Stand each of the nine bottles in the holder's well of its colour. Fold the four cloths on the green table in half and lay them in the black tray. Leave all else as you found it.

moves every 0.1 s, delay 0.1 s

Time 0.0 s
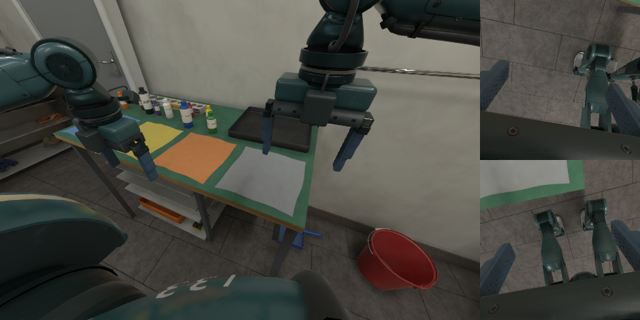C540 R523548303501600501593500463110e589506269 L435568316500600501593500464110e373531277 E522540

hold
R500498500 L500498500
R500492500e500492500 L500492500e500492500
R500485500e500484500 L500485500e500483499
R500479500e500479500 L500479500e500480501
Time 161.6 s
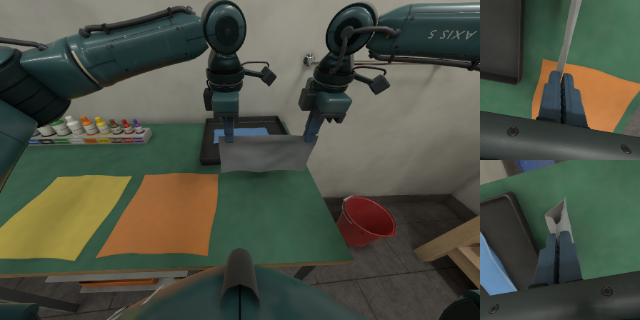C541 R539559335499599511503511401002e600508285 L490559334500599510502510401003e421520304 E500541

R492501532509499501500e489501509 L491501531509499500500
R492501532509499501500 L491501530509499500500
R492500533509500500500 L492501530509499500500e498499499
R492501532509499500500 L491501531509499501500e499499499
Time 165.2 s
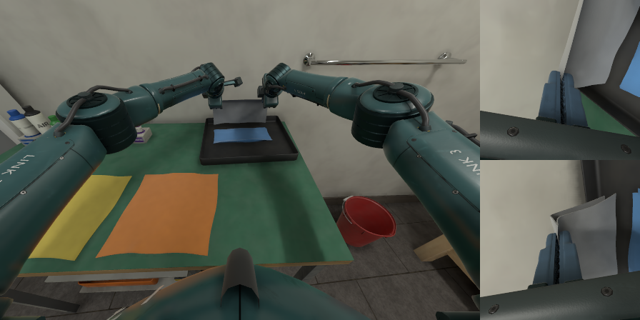C541 R521567422493560580505580440002e557532310 L474567418494561579505579439003e438536310 E500541

hold
hold
hold
hold
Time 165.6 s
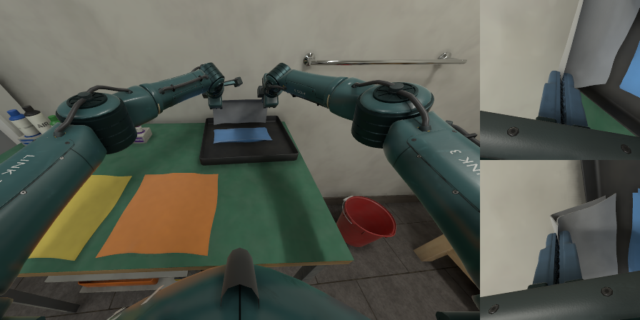C541 R521567422493560580505580440002e557532310 L474567418494561579505579439003e438536310 E500541

hold
hold
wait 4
R502500501
hold
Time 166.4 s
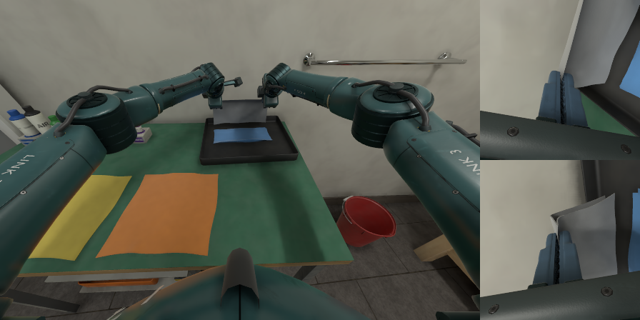C541 R521567422493560580505580440002e557532310 L474567418494561579505579439003e438536310 E500541

hold
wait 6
R503501499499500500500 L498501499
R503502497 L498502497
R503504495499501500500 L498504495
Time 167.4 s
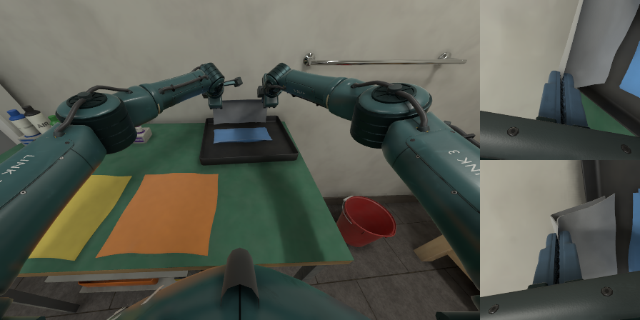C541 R521567422493560579505580440002e557532310 L474567418494561579505579439003e438536309 E500541

R504506493498501500500 L499506493499499500500
R505509491497501500500 L499509490498499500500
R505510490 L499511489497499500500e491497499
R504511489497501500500 L498512489497499500500
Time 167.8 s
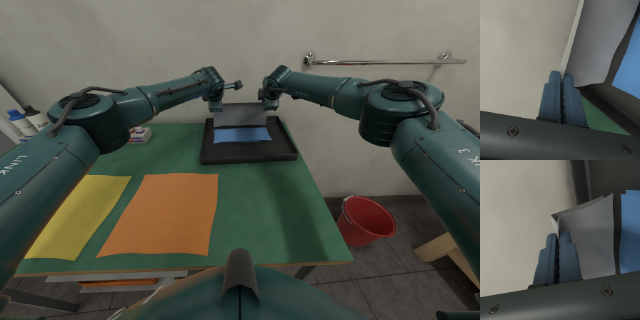C541 R521570419493562578505578438002e560531309 L474570415494562578505579439003e434536309 E500541

R504512489497501500500 L498511488497499500500
R504513488497501499500e509494498 L499513487497499500500
R505513488497501499500 L499514487497499500500
R504513488497501500500 L499514488497500500500
